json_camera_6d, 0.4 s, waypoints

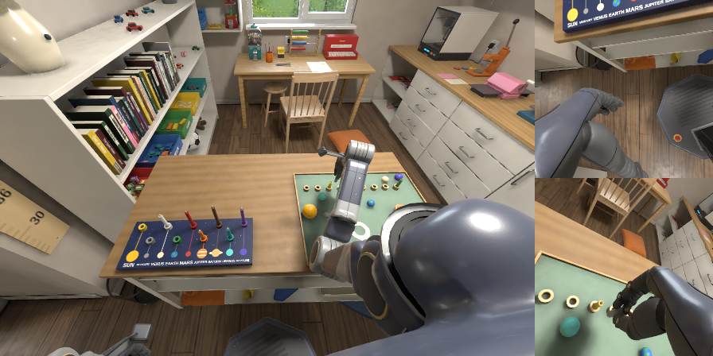R 284 -13 802, 1 68 73, 29 -70 65, 5, tips 15 36 124, 24 54 125, 6 56 125, -10 41 61, -22 40 56. L -261 423 418, 31 88 35, 50 16 -85, 96, tips 15 12 123, 21 -106 124, 4 -106 125, -13 -107 122, -28 -104 102. Base. Head -26 48. Camera 729, 0 -67 -74
{"right": {"position": [0.284, -0.013, 0.802], "rotation": [-0.957, -0.204, 0.206, 0.290, -0.704, 0.648], "gripper": 0.005, "thumb": [0.015, 0.036, 0.124], "index": [0.024, 0.054, 0.125], "middle": [0.006, 0.056, 0.125], "ring": [-0.010, 0.041, 0.061], "little": [-0.022, 0.040, 0.056]}, "left": {"position": [-0.261, 0.423, 0.418], "rotation": [0.806, -0.441, 0.395, 0.502, 0.155, -0.851], "gripper": 0.096, "thumb": [0.015, 0.012, 0.123], "index": [0.021, -0.106, 0.124], "middle": [0.004, -0.106, 0.125], "ring": [-0.013, -0.107, 0.122], "little": [-0.028, -0.104, 0.102]}, "base": [0.000, 0.000, 0.000], "head": [-0.461, 0.837]}

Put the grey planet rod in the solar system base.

{"right": {"position": [0.140, -0.004, 0.773], "rotation": [-0.998, -0.025, 0.050, 0.052, -0.727, 0.685], "gripper": 0.000, "thumb": [0.015, 0.040, 0.123], "index": [0.023, 0.052, 0.124], "middle": [0.006, 0.055, 0.125], "ring": [-0.010, 0.041, 0.061], "little": [-0.021, 0.040, 0.056]}, "left": {"position": [-0.261, 0.423, 0.418], "rotation": [0.806, -0.442, 0.394, 0.501, 0.155, -0.851], "gripper": 0.096, "thumb": [0.015, 0.012, 0.123], "index": [0.021, -0.106, 0.124], "middle": [0.004, -0.106, 0.125], "ring": [-0.013, -0.107, 0.122], "little": [-0.028, -0.104, 0.102]}, "base": [0.000, 0.000, 0.000], "head": [-0.460, 0.837]}
